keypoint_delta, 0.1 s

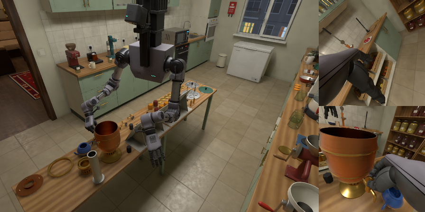R -450 934 1012, 45 88 -11, -4 -10 -99, 2, tips 15 38 124, 21 56 125, 5 53 125, -12 43 56, -28 40 51. L -2 797 657, 22 97 -14, -15 17 97, 96, tips 15 12 123, 26 -105 124, 5 -106 125, -16 -106 122, -40 -102 103. Base. Camera 1117, 2 55 83, 100 -4 0

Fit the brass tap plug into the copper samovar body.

R499500502501500493502500502t500508498i500495498m500496498r500499500l500499501 L500500500500500500500500500 B500500500
